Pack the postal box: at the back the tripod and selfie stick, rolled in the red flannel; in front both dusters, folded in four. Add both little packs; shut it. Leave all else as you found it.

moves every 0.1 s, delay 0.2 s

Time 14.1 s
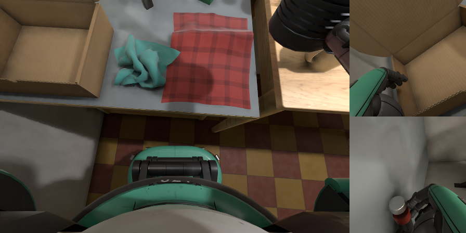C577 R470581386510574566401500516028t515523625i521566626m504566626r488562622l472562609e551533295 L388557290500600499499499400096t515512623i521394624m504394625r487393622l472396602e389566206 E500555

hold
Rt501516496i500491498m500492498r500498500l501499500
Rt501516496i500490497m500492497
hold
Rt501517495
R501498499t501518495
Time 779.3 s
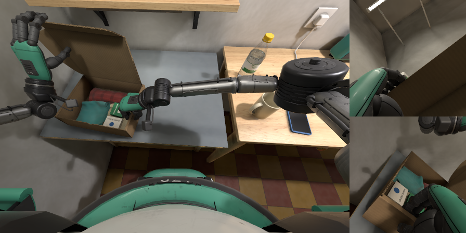C563 R458621311482598504403482516004t517533624i525552625m505552624r488552621l473554609e571556296 L415561346519500598500600500080t515501624i521406625m504406625r488406621l473406608e374534243 E500555

L498508498497500500500l499499499
L498508499497500500500
L498508499i500507500l499498499
L498509499497500500500i499506500l499498499
L498508499497500501500i499505500
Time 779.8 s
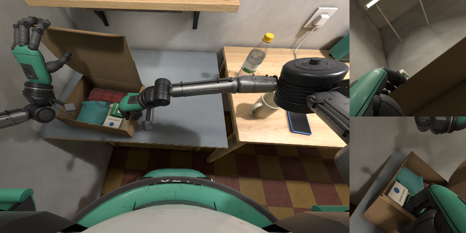C563 R458621311482598504403482516004t517533624i525552625m505552624r488552621l473554609e571556296 L415563345519504598500600496079t515501624i521408626m504406625r488406621l472407608e374534240 E500555

L498508498497500501500i499504500l499497499
L498508498i500503500
L498508499498500500500i500503500l499496498
L498507500497500500500i500503501
L498507500497500500500l500499500
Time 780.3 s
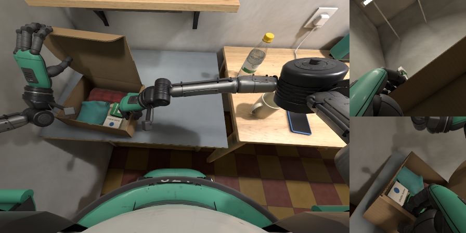C563 R458621311482598504403482516004t517533624i525552625m505552624r488552621l473554609e571556296 L414566343519507598499600493079t515501624i521408625m504406625r488405621l472406607e373534238 E500555

L499508500497500500500i500504501
L499508501
L499508501498500501500
L499508501498500501500
L499509500498500500500
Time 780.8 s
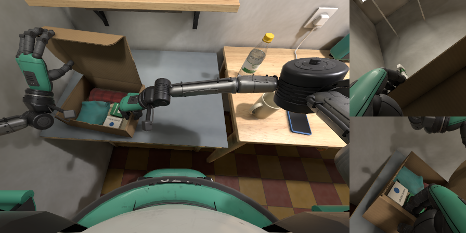C563 R458621311482598504403482516004t517533624i525552625m505552624r488552621l473554609e571556296 L414569342519511598498599489081t515501624i521406625m504405625r488405621l472404607e373534238 E500555

L499509500497500500500m501501500
L499508501
L499508502498500501500m501502500
L499508502498500501500i499505500r500501501
L499508502497500500500
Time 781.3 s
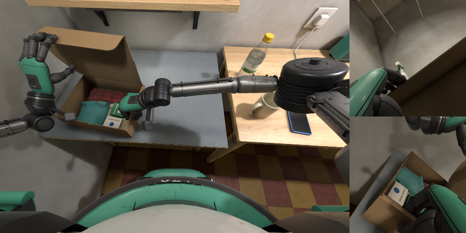C563 R458621311482598504403482516004t517533624i525552625m505552624r488552621l473554609e571556296 L414572341519514597498599487081t515501624i521406625m504404625r488405621l472404607e373535238 E500555

L499508502497500500500
L499508502m500503501
L499508502498500500500i500505501r500500499
L499508502497500500500
L499507502m500503500
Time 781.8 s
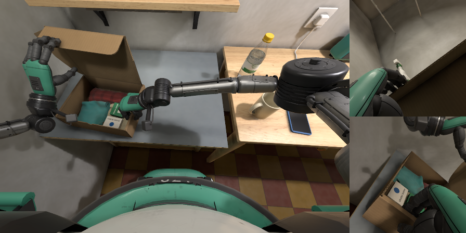C563 R458621311482598504403482516004t517533624i525552625m505552624r488552621l473554609e571556296 L414574341519516597497599484081t515501624i521406625m504405625r488405622l472404607e373535238 E500555

L499507502498500501500
L499508502
L499508503498500500500
L499507504
L500507504498499500500
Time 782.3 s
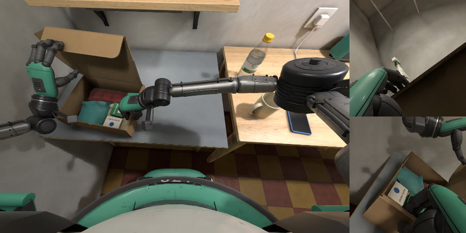C563 R458621311482598504403482516004t517533624i525552625m505552624r488552621l473554609e571556296 L414577341520518596496598482080t515501624i521406625m504405626r488405621l472404607e374535239 E500555

hold
Lm499503499
L499503502
hold
Lm500503500
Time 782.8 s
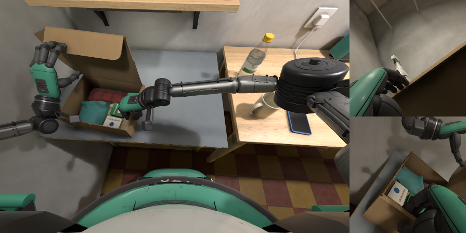C563 R458621311482598504403482516004t517533624i525552625m505552624r488552621l473554609e571556296 L414579342519520596497598481080t515501624i521406625m504405625r488405621l472404607e374535240 E500555

hold
L498501500
L498498498
L498495498499500501500
L498494498
L498494497499500500500m501502501
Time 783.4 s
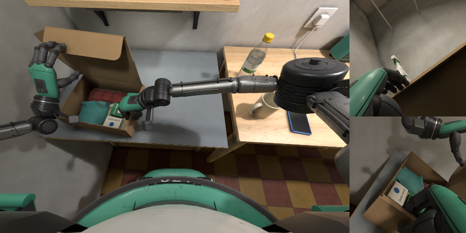C563 R458621311482598504403482516004t517533624i525552625m505552624r488552621l473554609e571556296 L414578341519520596497598480080t515501624i521406625m504406625r488405621l472404607e374535239 E500555

L498494497i500503501m501501501
L498494498499500500500
L499494499
L498494499i500502500
L499494499m500500499
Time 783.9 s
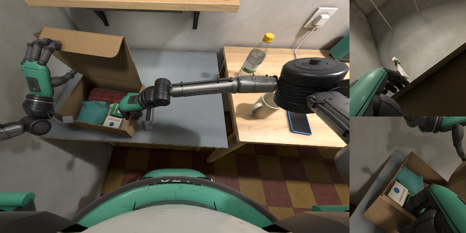C563 R458621311482598504403482516004t517533624i525552625m505552624r488552621l473554609e571556296 L414574339519521596496598479079t515501624i521407626m504407626r488405621l472404607e373534234 E500555

R501509499 L499494499
L498494499i499501500m500499500
L498494498
L499494497i499500499
L499493497
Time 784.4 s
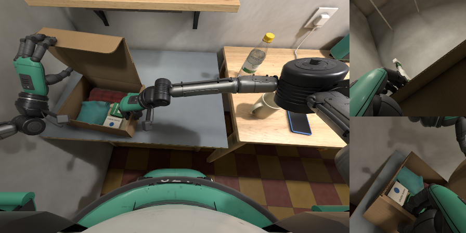C563 R458621311482598504403482516004t517533624i525552625m505552624r488553621l473554609e571556296 L414571338519522596496598479079t515501624i521407626m504406625r488405621l472404607e373533229 E500555

L498493497e499496494
L499494497
L499496496i501500501
L498497495
L498499495
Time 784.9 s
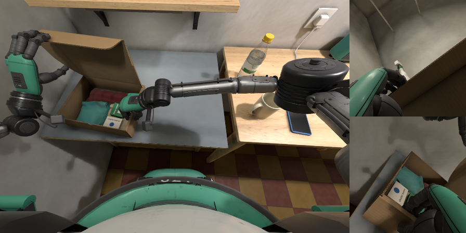C563 R458621311482598504403482516004t517534624i525552625m505552625r488553621l473554609e571556296 L413568336519522596496598479080t515501624i520407625m504406626r488405621l472404607e373532225 E500555

L498500494
L498500493i500500499
L498500493
L498500492
L499500494
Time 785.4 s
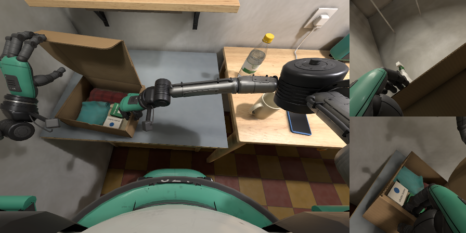C563 R458621311482598504403482516004t517534624i525552625m505552625r488553621l473554609e571556296 L412566332519522596496598479080t515501624i521406626m504406626r488405621l472404607e373531221 E500555

Li500500501
hold
hold
L499500501
hold
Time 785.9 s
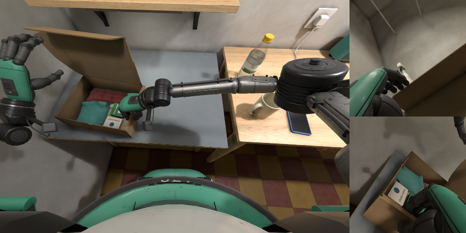C563 R458621311482598504403482516004t517534624i525552625m505552625r488553621l473554609e571556296 L412566330519522596496598479080t515501624i521406626m504406626r488405621l472404607e374530219 E500555

Le500506494
Le501510490
Le501511492
Re500506498 Le503511491
L499501501e504512488
Le504513489
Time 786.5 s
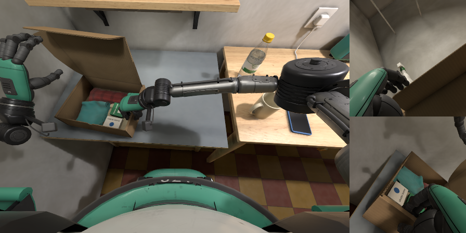C563 R458621311482598504403482516004t517534624i525552625m505552625r488553621l473554609e571556296 L412566330519522596496598479080t515501624i521406626m504406626r488405621l472404607e374533216 E500555

L499501500e505516488
Le506517487
Le505514490
hold
hold
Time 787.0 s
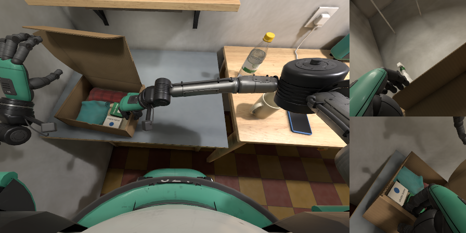C563 R458621311482598504403482516004t517534624i525552625m505552625r488553621l473554609e571556296 L412566330519522596496598479080t515501624i521406626m504406626r488405621l472404607e377541210 E500555

hold
L496504501497499494500t500499500i500499500r500502500l500499499e499496502
L493508501494498488500t500493500i500505500m500506500r500508500l501503501e498493504
L491510502493498486500t500488500i500510500m500512500r500513500l501508503e497492505
L490511503492498486500t500488500i500510500m500512500r500512500l500513503e497492505
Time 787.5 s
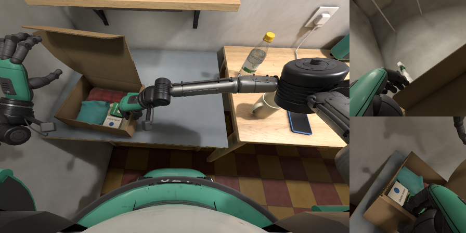C563 R458621311482598504403482516004t517534624i525552625m505552625r488553621l473554609e571556296 L411566330519523596499597477080t515501624i521406626m504406626r488406621l472404607e377542209 E500555

L490511504492498486500t500491500i500510500m500506500r500506500l500510502e497491505
L490510503493497486500t500497500i500503500m500505500r500503500e497491506
L490511503493497486500t500497500i500504500l500502500e497492506
L489512503492497486500t500497500e497492506
L489512504492498487500t501488499i500507499m500504499e497492506
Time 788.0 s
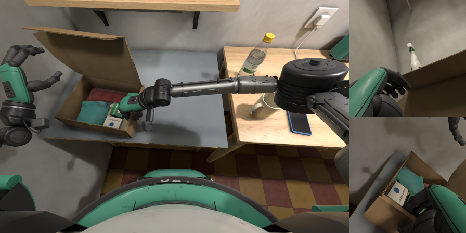C563 R458621311482598504403482516004t517534624i525552625m505552624r488553621l473554609e571556296 L406572331522530593525590465054t515487624i521419626m504418626r488419621l473417609e376537212 E500555

L489513504492498487500t500498500i500501500m500501500e498494506
L487513505493497486500t500502500m500499500e497496506
L486513506493497485500e497495507
Re499504499 L485515507492497485500e498494508
L484515508492497486500e499494507
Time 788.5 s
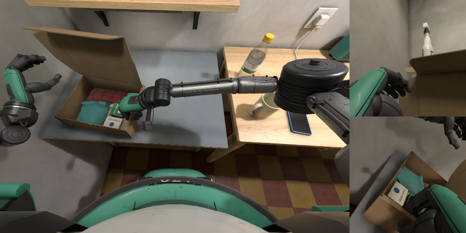C563 R458621311482598504403482516004t517534624i525552625m505552624r488553621l473554609e571556296 L401579333527536589549575455046t515482624i521422626m504422625r488420621l473418610e374534216 E500555

L484517508492498486500e499498507
L482516510492497486500
L483517510492497486500
L485516511492497486500
L486515512492497485500
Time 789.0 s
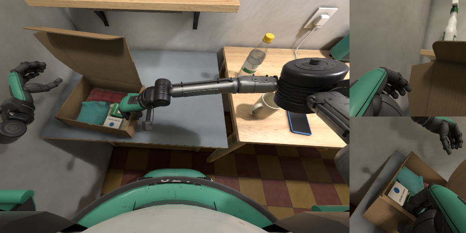C563 R458621311482598504403482516004t517534624i525552625m505552624r488553621l473554609e571556296 L392588336534541585568551448050t515485624i521421626m504420625r488420621l473418610e374532220 E500555

L488515513492498485500
L490514513492498486500
L493513513492497487500
L495512514494497490500
L497510515496498493500
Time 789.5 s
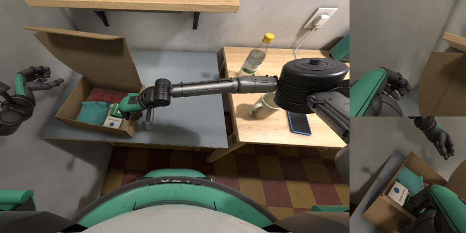C563 R458621311482598504403482516004t517534624i525552625m505552624r488553621l473554609e571556296 L386596342542543580581523446050t515485624i521421626m504420625r488420621l473418610e373533226 E500555

L498510516496499494500
L498509518497499494500
L499509519497499494500
L499508518497499495500
L499505512498499497500
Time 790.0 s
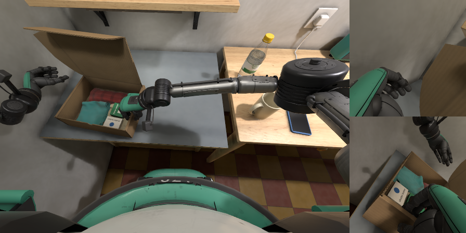C563 R458621311482598504403482516004t517534624i525552625m505552625r488553621l473554609e571556296 L385601351546542578585506447050t515485624i521421626m504420625r488420621l473418610e373533235 E500555

hold
hold
hold
L501500505
L502500509
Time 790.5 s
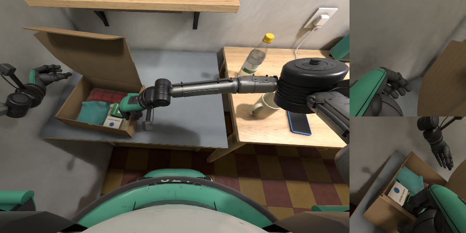C563 R458621311482598504403482516004t517534624i525552625m505552625r488553621l473554609e571556296 L385603355547542578585500448050t515485624i521421626m504420625r488420621l473418610e374534240 E500555

L503500511
L503501511499500500500
L503501511
L502500511
L502500511
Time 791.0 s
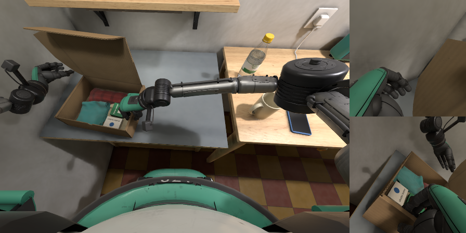C563 R458621311482598504403482516004t517534624i525552625m505552624r488553621l473554609e571556296 L386603359547542577585500448050t515485624i521421626m504420625r488420621l473418610e374535243 E500555

L503501510
L502501506
hold
hold
hold
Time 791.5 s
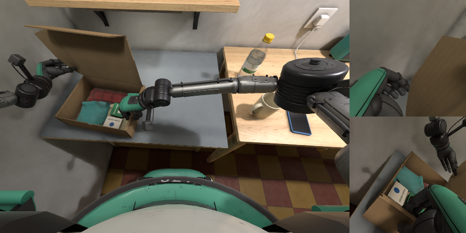C563 R458621311482598504403482516004t517534624i525552625m505552624r488553621l473554609e571556296 L387603364547543577585500448050t515485624i521421626m504420625r488420621l473418610e375535248 E500555

hold
Le500505498
L499501501e499507493
Le499507493
hold
Le500505495
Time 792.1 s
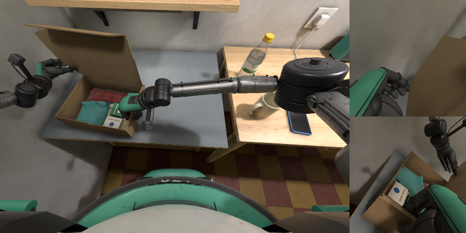C563 R458621311482598504403482516004t517534624i525552625m505552624r488553621l473554609e571555296 L387603364547543577585500448050t515486624i521421626m504420625r488420621l473418610e375536247 E500555

hold
L499501500e500507495
Le500507494
hold
Le500505495
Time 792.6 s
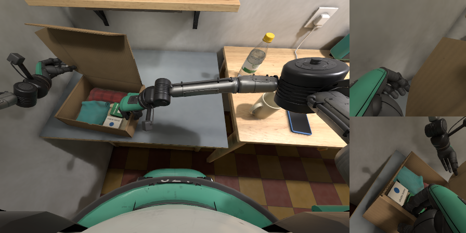C563 R458621311482598504403482516004t517534624i525552625m505552624r488553621l473554609e571556296 L387603364547543577585500448050t515486624i521421626m504420625r488420621l473418610e375539244 E500555

Le501510496
hold
Le501508495
Le501511494
Le501510493
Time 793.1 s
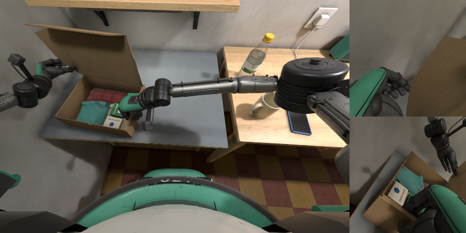C563 R458621311482598504403482516004t517534624i525552625m505552624r488553621l473554609e571556296 L387603364547543577585500448050t515486624i521421626m504420625r488420621l473418610e375543242 E500555

Le502511494
Le503513493
Le504516493
Le504516493
L500501501e504515493
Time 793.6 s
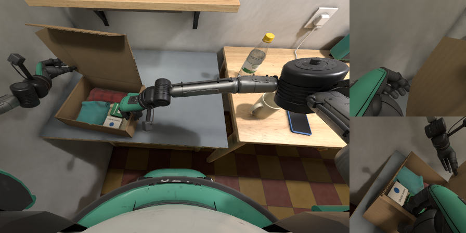C563 R458621311482598504403482516004t517534624i525552625m505552625r488553621l473554609e571556296 L387603364547543577585500448050t515486624i521421626m504420625r488420621l473418610e376549239 E500555

Le504512495
hold
hold
hold
hold
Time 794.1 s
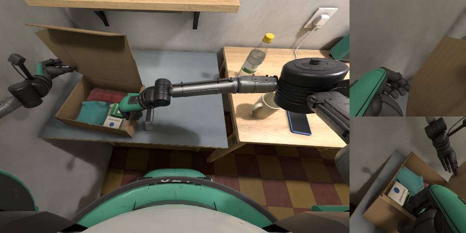C563 R458621311482598504403482516004t517534624i525552625m505552624r488553621l473554609e571556296 L387603364547542577585500448050t515486624i521421626m504420625r488420621l473418610e378555236 E500555

hold
L503501500500502500500
L505501500500503500500
L505501500500503500500
L505500500500503500500e498495502
L505500500500503500500
L504500499500504500500
